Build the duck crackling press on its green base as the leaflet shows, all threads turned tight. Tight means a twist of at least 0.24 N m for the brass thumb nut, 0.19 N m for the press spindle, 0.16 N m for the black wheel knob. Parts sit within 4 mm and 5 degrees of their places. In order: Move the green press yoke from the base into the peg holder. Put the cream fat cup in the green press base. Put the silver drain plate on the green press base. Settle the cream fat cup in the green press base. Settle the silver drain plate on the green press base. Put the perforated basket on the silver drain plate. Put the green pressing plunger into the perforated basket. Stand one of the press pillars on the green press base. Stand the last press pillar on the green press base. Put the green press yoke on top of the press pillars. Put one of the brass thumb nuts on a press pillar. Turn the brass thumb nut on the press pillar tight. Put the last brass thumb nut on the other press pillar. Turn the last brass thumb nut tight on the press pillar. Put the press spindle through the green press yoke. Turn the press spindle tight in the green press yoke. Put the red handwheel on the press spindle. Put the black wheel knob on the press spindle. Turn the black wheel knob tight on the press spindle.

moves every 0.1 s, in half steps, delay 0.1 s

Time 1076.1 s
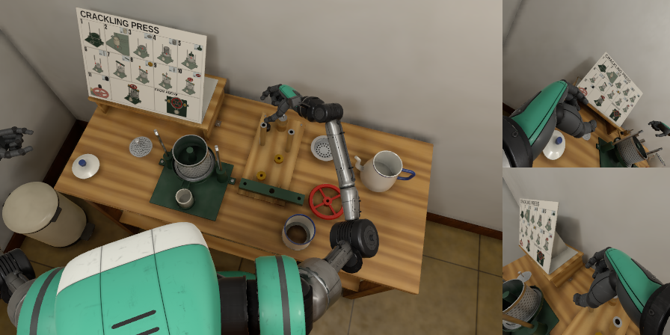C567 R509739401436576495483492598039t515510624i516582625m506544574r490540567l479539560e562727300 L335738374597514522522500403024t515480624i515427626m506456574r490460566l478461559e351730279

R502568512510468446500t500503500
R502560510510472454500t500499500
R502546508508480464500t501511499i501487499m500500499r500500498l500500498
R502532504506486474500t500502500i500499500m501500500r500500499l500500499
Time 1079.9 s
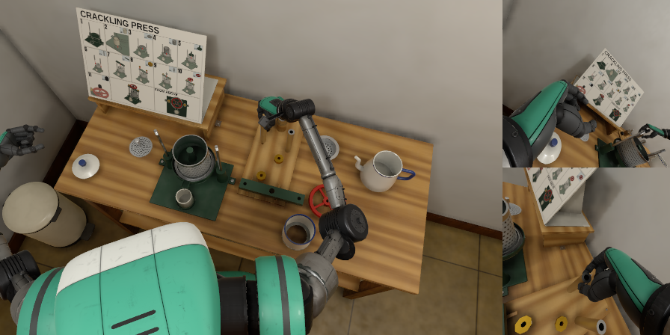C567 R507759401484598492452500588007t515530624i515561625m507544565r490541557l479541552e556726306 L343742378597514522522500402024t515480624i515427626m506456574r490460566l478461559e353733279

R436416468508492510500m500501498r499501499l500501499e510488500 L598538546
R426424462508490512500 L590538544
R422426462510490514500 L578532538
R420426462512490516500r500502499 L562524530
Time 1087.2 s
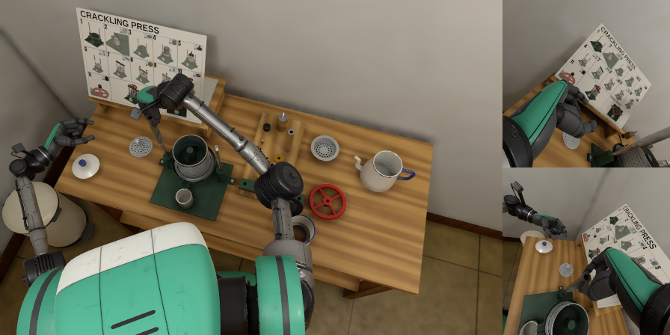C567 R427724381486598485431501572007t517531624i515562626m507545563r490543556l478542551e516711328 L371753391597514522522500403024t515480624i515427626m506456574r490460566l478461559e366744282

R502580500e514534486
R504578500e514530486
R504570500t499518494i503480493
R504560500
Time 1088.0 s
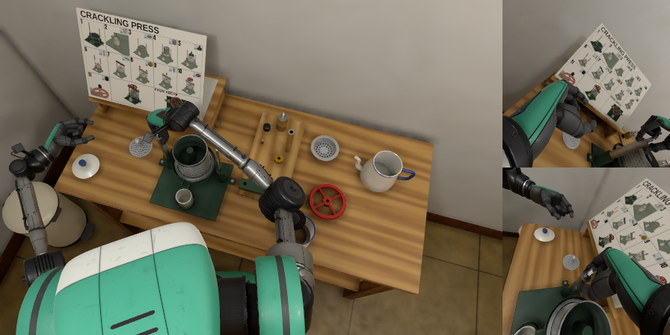C567 R427750381485598485431501572007t516532624i515562626m507545563r490543556l478542551e518723323 L371753391597514522522500403024t515480624i515427626m506456574r490460566l478461559e366744282

R506504502500500498500
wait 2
R504502502t500509498i502489497
R502498502500500500500t501500500i500499500
R504488502t500499500i500501500
R506476504t500499500i500502500
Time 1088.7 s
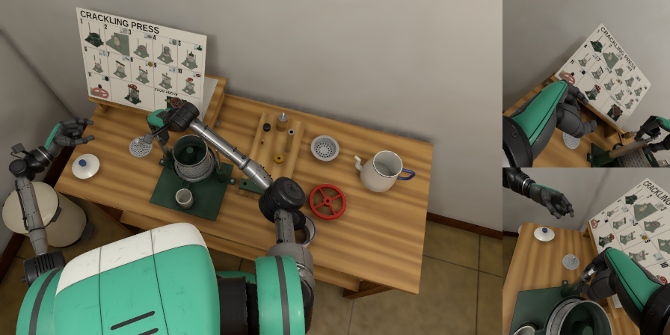C567 R427750381486598486430500572008t517531624i515563626m507545563r490543556l478542551e518723323 L371753391597514522522500403024t515480624i515427626m506456574r490460566l478461559e366744282

R508452510t499498500i499502500
R514440512t500498500i500502500
R532458512500504500500t499492500i500508499m500499504r500498504l500499503
R556492508500508500500t499487500i500512499
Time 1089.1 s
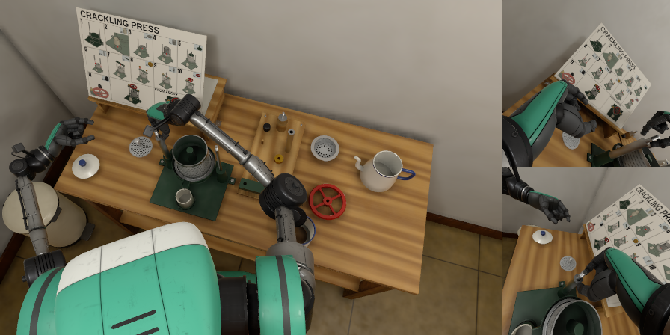C567 R429742383486598486431500572012t516529624i515565626m507545563r490543556l478542551e519719324 L371753391597514522522500403024t515480624i515427626m506456574r490460566l478461559e367744282

R586514510500512500500i500511499m500499508r500498507l501498506
R608520512500514500500i500507500m500499507r500500504l500499504
R618520514500516498500m500500506r500500504l500500503
R618520514500518498500r500500502l500500502e582508470
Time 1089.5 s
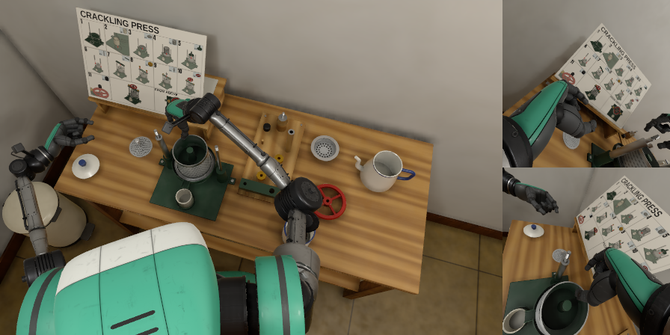C567 R445743385484598488437500577029t515517624i515578625m507543570r490541562l478540556e531722321 L371753391597514522522500403024t515480624i515427626m506456574r490460566l478461559e366744282

R616520514500518498500m500500502r500500502e580504468
R616520514500516498500r500500502
R616522514498516500500l501500501
R616520516498516500500r500499501
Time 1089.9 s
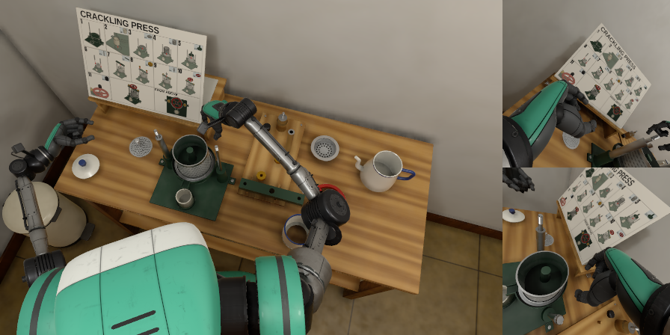C567 R469747388484598490447500585031t515516624i515579625m507543574r490541565l478540558e547724314 L371753391597514522522500403024t515480624i515427626m506456574r490460566l478461559e366744282

R616520516500516498500r500499501
R616520514502516498500
R616520514500518498500
R616520514500518498500
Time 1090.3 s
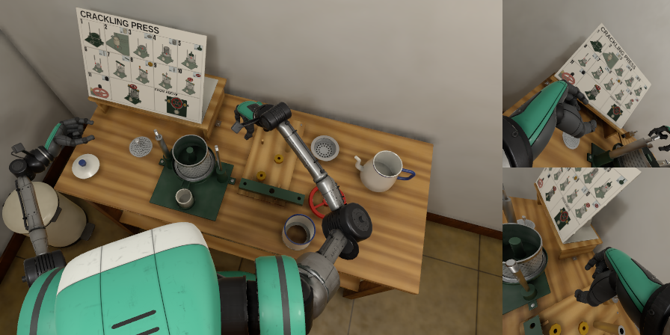C567 R494752391483598492457500590031t515516624i515579625m507543574r490540566l479540559e560724305 L371753391597514522522500403024t515480624i515427626m506456574r490460566l478461559e366744282

R618520514500516498500
R614520514500516498500
R602518514500514500500
R584514510500512500500
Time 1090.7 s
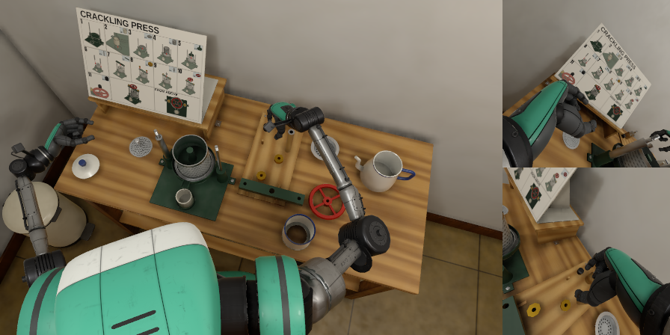C567 R518756394483598494469501595031t515516624i515579625m507543574r490540566l479540559e568722297 L371753391597514522522500403024t515480624i515427626m506456574r490460566l478461559e366744282

R562510508502510498500e518486486
R542506506
R522502502500504500500
R506502500
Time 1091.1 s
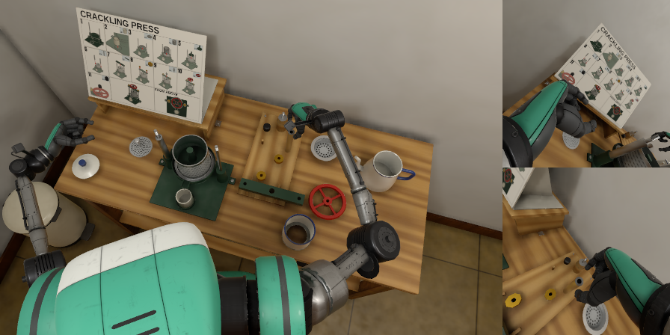C567 R532759396483599496475500597031t515516624i515579625m507543574r490540566l479540559e572719294 L371753391597514522522500403024t515480624i515427626m506456574r490460566l478461559e366744282

hold
R498500500
hold
hold
R496510498500498498500i500499500
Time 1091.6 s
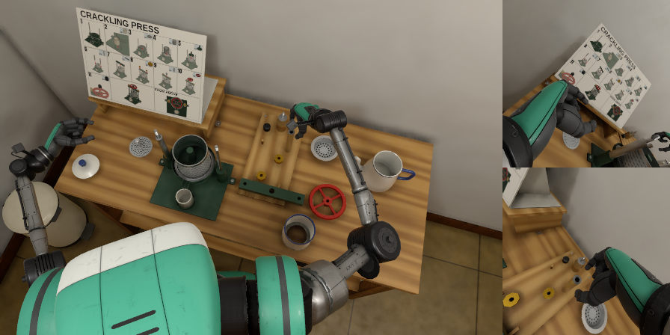C567 R533759396483598495476501597031t515516624i515579625m507543574r490540566l479540559e572719294 L371753391597514522522500403024t515480624i515427626m506456574r490460566l478461559e366744282

R490524496t500506500i501494500r500500499
R488534496t500502500i500498500r500500499
R492534498t500504500i500496500
R496528498t500511498i500489498m500500498r500500498l500500499
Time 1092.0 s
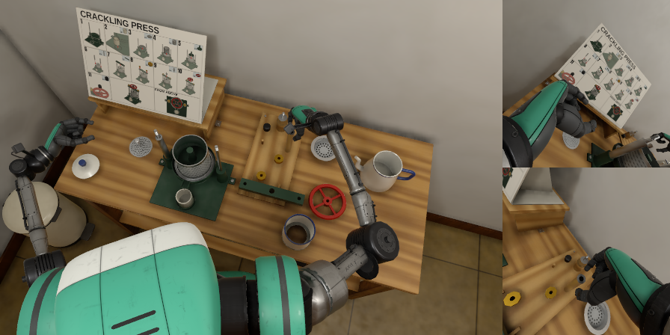C567 R531763395484599495475501597025t515519624i515575625m507543574r490540566l479540559e571721294 L371753391597514522522500403024t515480624i515427626m506456574r490460566l478461559e366744282

R498522498t500503500i500496500m499500500r500500501l500499500
Rt500498500i500502500r500500501l500499501
hold
hold
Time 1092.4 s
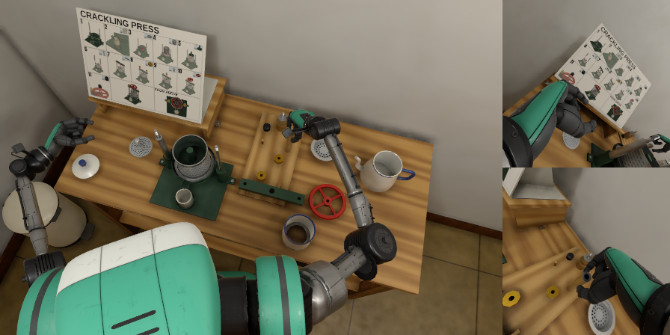C567 R531768395484599495475501597019t515523624i515570625m506543574r490540566l479539559e570722293 L371753391597514522522500403024t515480624i515427626m506456574r490460566l478461559e366744282

hold
Rt500502500i500498500
R500500500t500508500i500492500
Rt500511500i500489500
Rt500511500i500489500
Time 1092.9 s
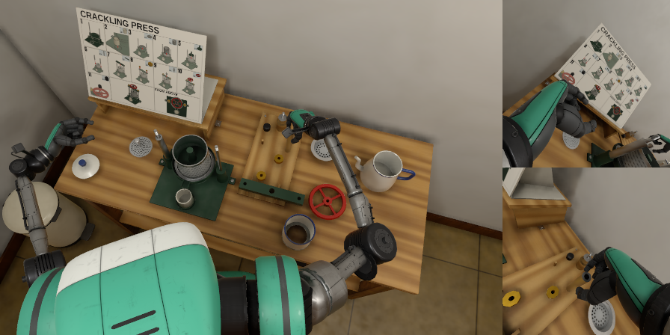C567 R531768395484599495475501597020t515522624i515571625m506543574r490540566l479539560e570722293 L371753391597514522522500403024t515480624i515427626m506456574r490460566l478461559e366744282

Rt500505500i500495500
Rt500504499i500495499r500500499l500501499
Rt501511496i502487495m501500497r500500497l501501498
Rt502518494i503481493l501500497
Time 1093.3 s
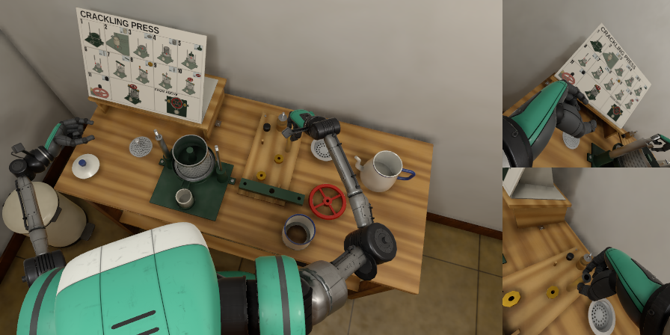C567 R531768395484599495475501597009t515530624i515564626m506543574r490540566l478539559e570722293 L371753391597514522522500403024t515480624i515427626m506456574r490460566l478461559e366744282

Rm500500497r500500497l501500497
Rt502518494m500500497r500500497
Rm500500497r500500497l501500498
Rm500500497r500500497l500500498
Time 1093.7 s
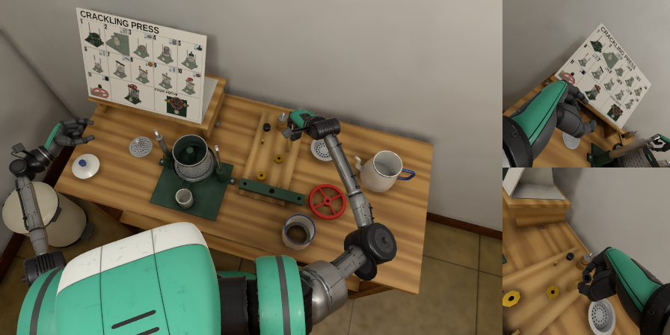C567 R531768395484599495475501597007t516531624i516561625m506543570r490540562l479539556e570722293 L371753391597514522522500403024t515480624i515427626m506456574r490460566l478461559e366744282

Rm500500497r500500497l500500498
Rt501514496i502487496
Rt500505499i500495499m500500501r500500501l501500500
Rt500499500i500501500l501500501
Rt500499500
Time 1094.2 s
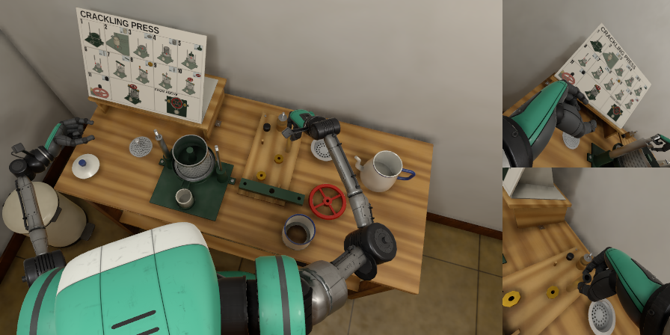C567 R531768395484599495475501597008t515530624i515563625m507543568r490540560l479539554e570722293 L371753391597514522522500403024t515480624i515427626m506456574r490460566l478461559e366744282

Rt500498500i500501500l500500501
Rt500498500i500502500
Rt500497500i500502500
hold
Ri500502500m500500502r500500502l500500502
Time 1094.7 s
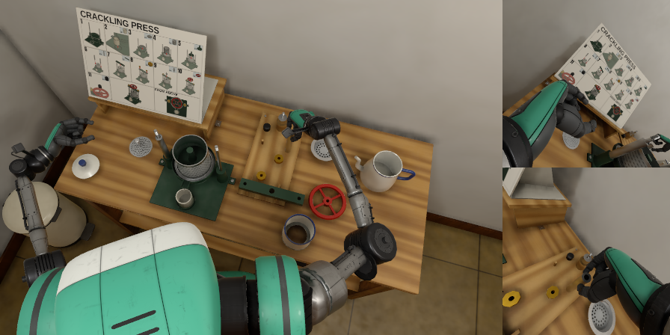C567 R531768395484599495475501597013t515527624i516566625m507543568r490540561l479539555e570722293 L371753391597514522522500403024t515480624i515427626m506456574r490460566l478461559e366744282

Rt500499500i500502500r500501503
Rt500499500i499502500m500501503r500501503
Rm500500502r500500502l500500502
Rm500500502r500500502
Ri500501500m500500502r500500502l500500502
Rm500500502
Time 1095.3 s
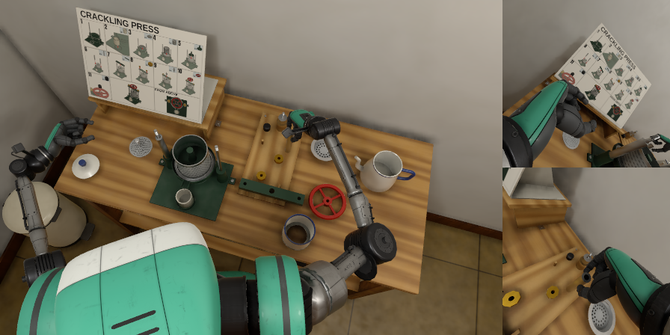C567 R531768395484599495475501597015t515526624i515568625m507543572r491540565l479539558e570722293 L371753391597514522522500403024t515480624i515427626m506456574r490460566l478461559e366744282

Rm500500502
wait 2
Rt500504500i500495500
Rt500510500i501489500
Rt500504499i500496499
Rt500498500i500499500
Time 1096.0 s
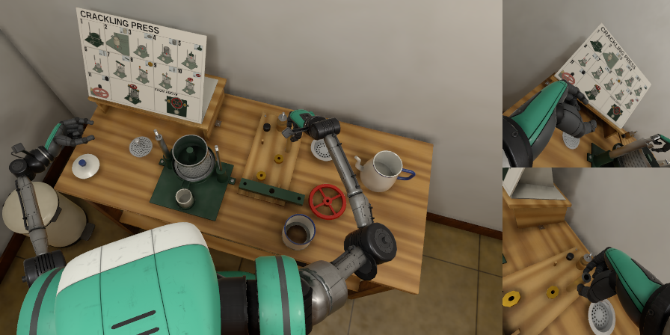C567 R531768395484599495475501597010t515529624i515565626m507543574r491540566l478539559e570722293 L371753391597514522522500403024t515480624i515427626m506456574r490460566l478461559e366744282

Rt501505499i501493498m500500499
Rt501514497i502485496m500500497r499500497l501500497
Rt502520494i503481493
Rm500500497r500500497
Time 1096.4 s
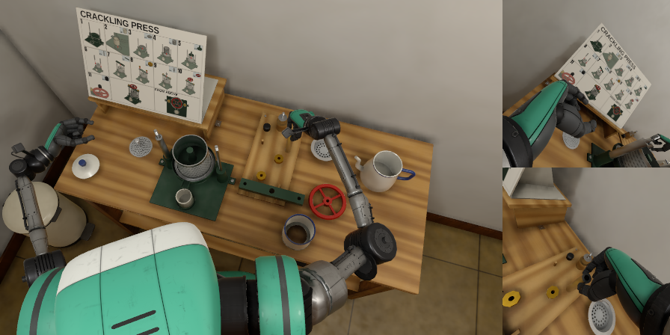C567 R531768395484599495475501597007t515530624i516562625m507544572r490540564l479539558e570722293 L371753391597514522522500403024t515480624i515427626m506456574r490460566l478461559e366744282

Ri503481493m500500497r500500497l501500498
Rt502519494m500500497l501500498
Rt501513496i502487496m500500497r500500497l500500498
Rt500508498i501492498m500500497r500500497l500500498
